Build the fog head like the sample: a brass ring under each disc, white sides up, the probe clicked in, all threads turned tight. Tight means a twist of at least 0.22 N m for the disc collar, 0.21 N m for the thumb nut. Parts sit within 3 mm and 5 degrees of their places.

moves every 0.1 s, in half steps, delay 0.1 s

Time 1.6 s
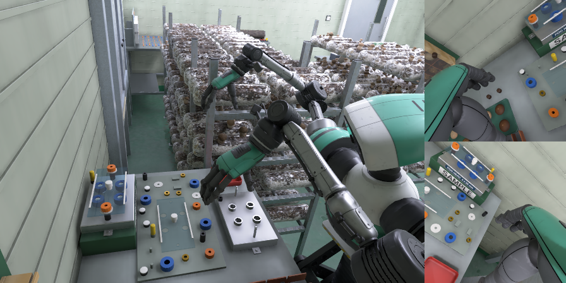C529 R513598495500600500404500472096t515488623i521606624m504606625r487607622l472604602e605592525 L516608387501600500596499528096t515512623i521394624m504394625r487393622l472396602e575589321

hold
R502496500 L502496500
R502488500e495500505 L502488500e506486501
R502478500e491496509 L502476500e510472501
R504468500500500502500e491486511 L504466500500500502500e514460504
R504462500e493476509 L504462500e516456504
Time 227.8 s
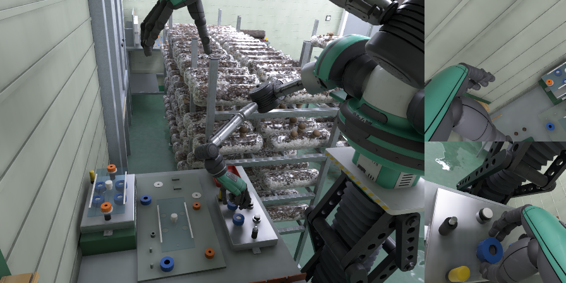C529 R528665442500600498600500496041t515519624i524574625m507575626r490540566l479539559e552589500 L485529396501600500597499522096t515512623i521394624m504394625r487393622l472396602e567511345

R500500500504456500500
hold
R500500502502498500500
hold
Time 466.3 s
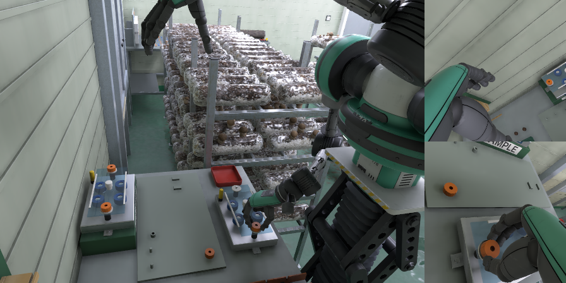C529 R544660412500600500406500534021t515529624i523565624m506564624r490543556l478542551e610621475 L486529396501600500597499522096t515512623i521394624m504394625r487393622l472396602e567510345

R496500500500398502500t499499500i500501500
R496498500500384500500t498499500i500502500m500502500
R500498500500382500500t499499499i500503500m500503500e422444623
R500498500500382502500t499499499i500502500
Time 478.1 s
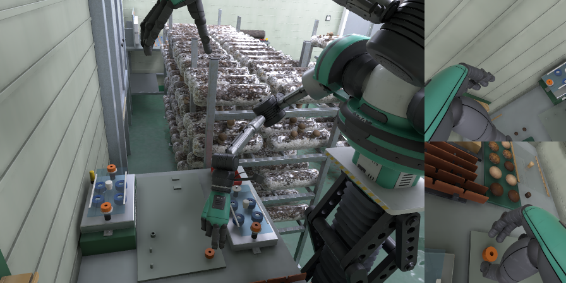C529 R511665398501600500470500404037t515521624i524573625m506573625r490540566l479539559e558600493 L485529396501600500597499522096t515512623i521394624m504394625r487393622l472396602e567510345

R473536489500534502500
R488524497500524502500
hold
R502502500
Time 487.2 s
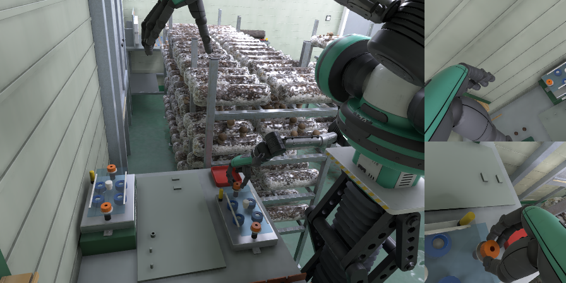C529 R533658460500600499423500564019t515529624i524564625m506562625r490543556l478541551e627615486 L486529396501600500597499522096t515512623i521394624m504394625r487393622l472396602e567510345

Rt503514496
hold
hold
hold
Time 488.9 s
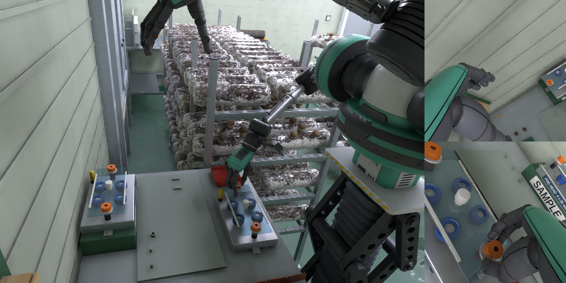C529 R533659460500600501438501421029t515524624i524569625m506568625r490543556l478541551e598574535 L486529396501600500597499522096t515512623i521394624m504394625r487393622l472396602e567510345

R497500506500426500500i500501500r500499504l500499503
R495498507500424500500r500498507
R500498500498410500500l501499506
R503498494498394500500r500500504
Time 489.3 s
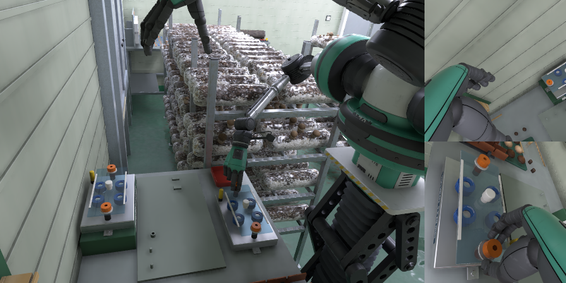C529 R533659461500600501490501400031t515524624i524570625m506569625r490541562l478540555e587573534 L485529396501600500597499522096t515512623i521394624m504394625r487393622l472396602e567510345

R502498496498386500500r500500502
R500498498500384500500r500500502
R500498500500382500500l500500501
R498500500502382502500r500500502
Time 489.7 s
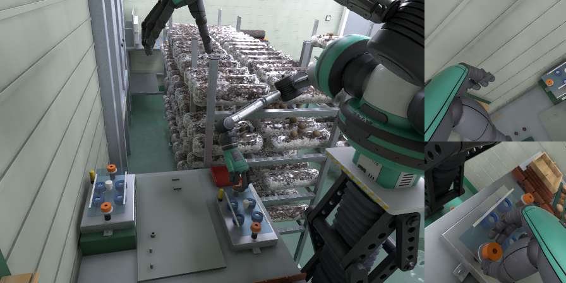C529 R533659460500600500566500425031t515524624i524570625m506569625r490541565l479540559e578588523 L486529396501600500597499522096t515512623i521394624m504394625r487393622l472396602e567510345

R498500500502382502500e431526441
R500498500504394500500
R500498502504434500500
R500500502502474500500r500499500
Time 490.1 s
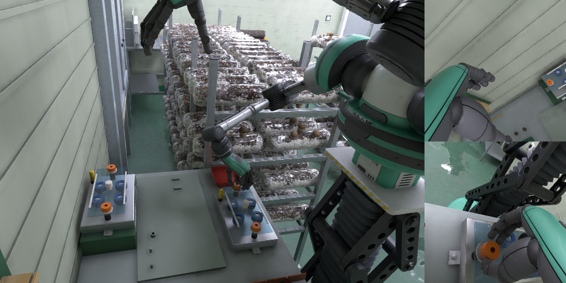C529 R533659460500600499599500485031t515524624i524570625m506569625r490541566l478540559e567592513 L485529396501600500597499522096t515512623i521394624m504394625r487393622l472396602e567510345

hold
hold
R500500500502502500500t500504500i500497500m501498501
Rt500505500i500495500m501492501
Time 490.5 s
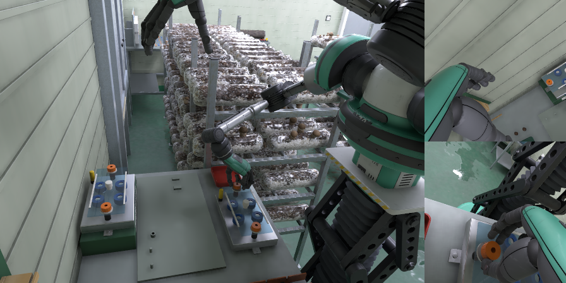C529 R533659460500600500599500487028t515525625i524569625m506568625r490540566l478540559e567592513 L486529396501600500597499522096t515512623i521394624m504394625r487393622l472396602e567510345

R500500500500504500500t500505500i500495500m500496500
R500500500t499500500i500495500m500494500
R500500500500504500500i500495500m500499500
R502500500500510500500t500505499i500499499m500498499
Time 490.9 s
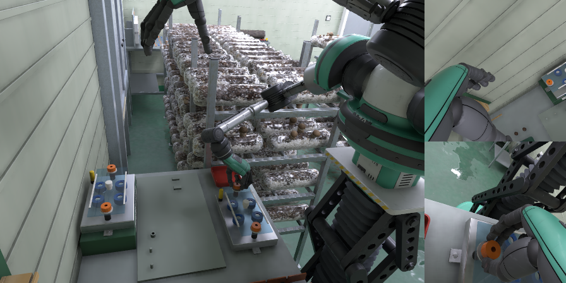C529 R533659460500600500599500485023t515525625i524564626m507564626r490540566l478540559e567592513 L485529396501600500597499522096t515512623i521394624m504394625r487393622l472396602e567510345

R502500500500548500500t501512497i499498499m500496498r500501498l501500499
R500500500500588500500t502516496i499497498m499495497r500500497l501500497
R500500500500610498500i499495499m500494498r500500497
R502500500498616498500t501515496i499494499r500500497
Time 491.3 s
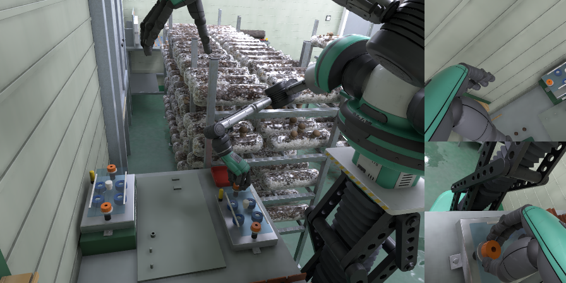C529 R532659460500600501571501430020t515528624i523564625m506563625r490540563l479540557e574589520 L485529396501600500597499522096t515512623i521394624m504394625r487393622l472396602e567510345

R502498500498618500500m500494498r500500497l500500498
R502498500500616500500t503514496r500500497l500500498
R502500500500612500500m499493497r500500497l500501498
R502500500500608500500
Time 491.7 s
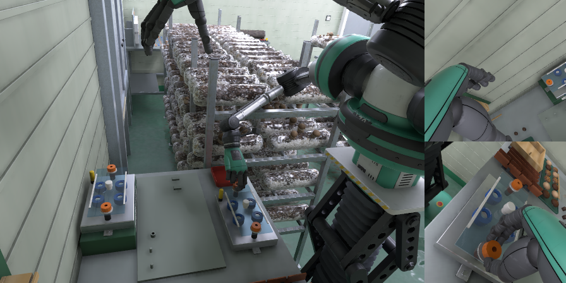C529 R532659461500600502498502400020t514529624i523564626m506564625r490540560l479540554e586576532 L486529396501600500597499522096t515512623i521394624m504394625r487393622l472396602e567510345

R502500500498592500500i499494498r500501497l500501498
R502500500498574500500
R504498499498564500500e515480508
R505498495498562500500i499493498r500501499l500501498e560536502
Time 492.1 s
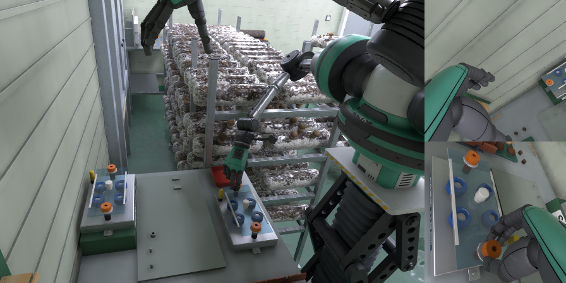C529 R532659461500600501453501412020t514529624i523564625m506564625r490541557l478541553e587565536 L485529396501600500597499522096t515512623i521394624m504394625r487393622l472396602e567510345

R502498496498574500500e606586487
R502498500500590500500e623604469
R502496502502602500500t505514497r499501499e613608448
R500496500502610500500e609620415
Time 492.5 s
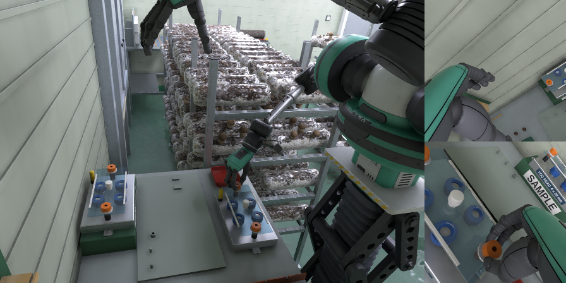C529 R533659461501600500407501463020t515530624i524564625m506564625r490542556l478542551e609584531 L486529396501600500597499522096t515512623i521394624m504394625r487393622l472396602e567510345

R498496500500616500500
R498496502500618500500e579624355
R500496502502618500500
R500496502502618500500e514588342
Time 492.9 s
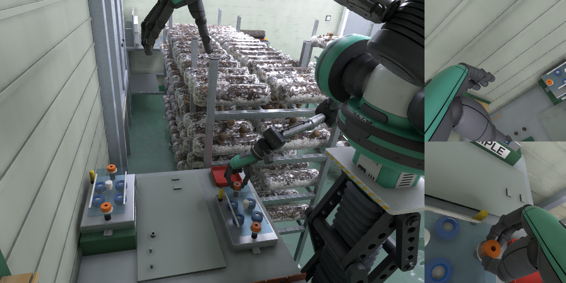C529 R533659461501600499406501534020t517529624i524564625m506562625r490542556l478542551e625608503 L486529396501600500597499522096t515512623i521394624m504394625r487393622l472396602e567510345

R500494500502590500500
R498494498502544500500
hold
hold
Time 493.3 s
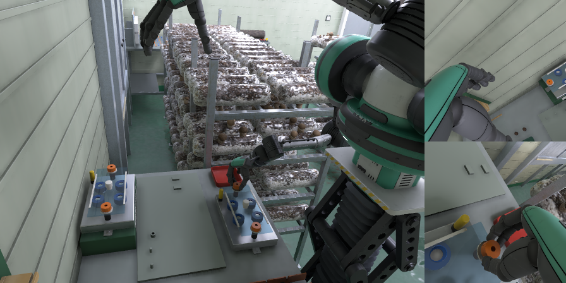C529 R533659460500600500427500569020t516529625i524564625m506562625r489542556l478542551e625616487 L485529396501600500597499522096t515512623i521394624m504394625r487393622l472396602e567510345

R502500500500500500500t501514496m501495498r500501500
hold
R500498500
hold
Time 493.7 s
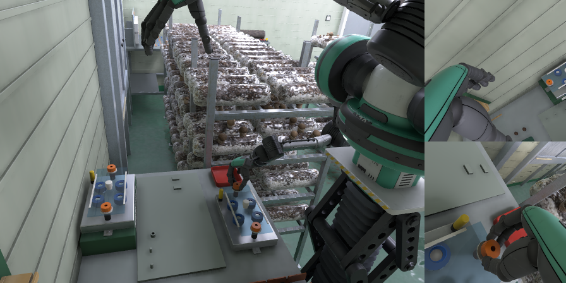C529 R533659460500600500427500569020t516529624i524564625m506563625r490543556l478542551e625616487 L485529396501600500597499522096t515512623i521394624m504394625r487393622l472396602e567510345

hold
R498498500500452500500t500508498i499496499m500497499
R498496500500406500500t500501500i500499500m500499500e502442627
R498496500500384502500t500499500i500501500m500501500
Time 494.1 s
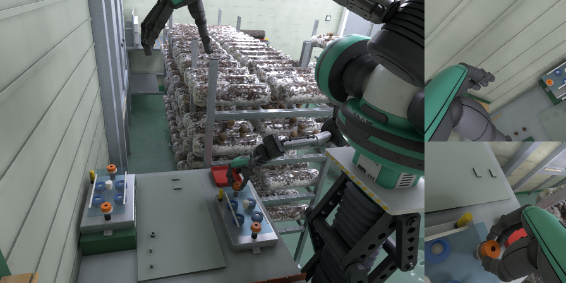C529 R533659461501600501406501533021t516528625i524565626m506563625r490543556l478542551e625610499 L486529396501600500597499522096t515512623i521394624m504394625r487393622l472396602e567510345

R500498498500382502500t500499500i500502500m500502500
R500498496498384502500t500498500i500502500m500503500e423374648
R502500496498388500500t500498500i500503500m500503500e396364626
R502500498498396500500t499496500i500504500m500505500r500499502l500499501e392376587
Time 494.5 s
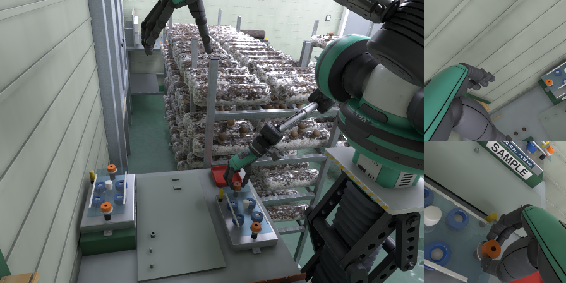C529 R533659460500600501411501454027t516525625i524568626m506567625r490543556l478542551e611587529 L486529396501600500597499522096t515512623i521394624m504394625r487393622l472396602e567510345

R502500496498404500500t499498500r500500504l501498505e395394553
R500498496498412500500r500499504l500499504e381396531
R500498502500426500500r501497504l501498504
R497500508500438500500r500498504l501498503
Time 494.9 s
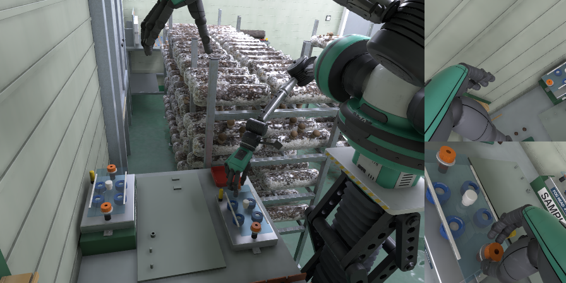C529 R533659460501600501447501415032t516523625i524570626m506570625r490541561l478540555e589567536 L485529396501600500597499522096t515512623i521394624m504394625r487393622l472396602e567510345

R497500506500442500500r500499505l501499503
R500500502500432500500
R502498500498414502500l500500502
R502498496498398502500
